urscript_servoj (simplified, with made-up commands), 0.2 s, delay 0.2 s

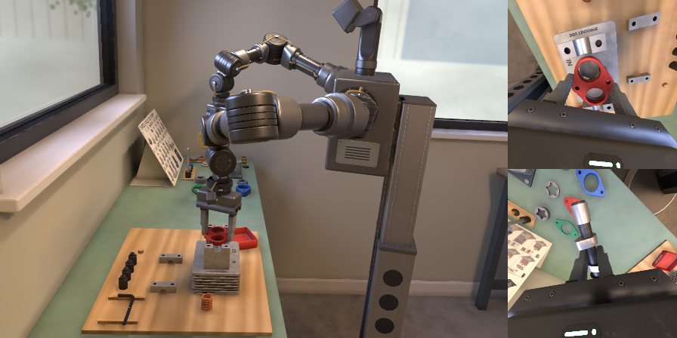R joints 113 22 -118 91 -71 21 -87, 571 -203 1125, 0 0 -100, -90 43 0, 18. L joints 103 62 -119 127 -72 -6 53, 388 394 1005, 0 0 -100, 99 -16 0, 66. Torso joints 849. Base. Camera 80 1431 1533, 20 -93 -30, -97 -22 6
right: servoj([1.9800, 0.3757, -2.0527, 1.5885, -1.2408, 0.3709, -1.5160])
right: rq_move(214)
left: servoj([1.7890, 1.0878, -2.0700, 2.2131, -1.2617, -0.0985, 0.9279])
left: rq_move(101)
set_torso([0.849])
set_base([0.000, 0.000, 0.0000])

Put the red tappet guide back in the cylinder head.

right: servoj([1.9832, 0.3790, -2.0497, 1.5924, -1.2406, 0.3716, -1.5143])
right: rq_move(237)
left: servoj([1.7789, 1.0868, -2.0715, 2.2126, -1.2548, -0.1084, 0.9269])
left: rq_move(129)
set_base([0.000, 0.000, -0.0002])
